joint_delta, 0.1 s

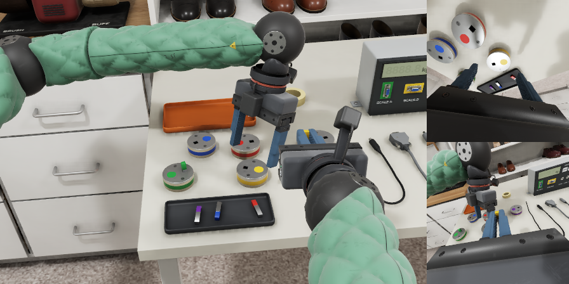R joints 107 -13 -109 77 -131 -12 -118, 640 599 162, -9 97 -21, 100 8 -3, 7. L joints -52 89 60 101 -75 107 -121, 558 694 68, -20 -21 -96, 71 -70 0, 85. Torso joints 437. Camera 552 14 585, -8 80 -59, 100 6 -5

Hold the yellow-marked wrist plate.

R500500500500500500500493 L499499498501499497499500
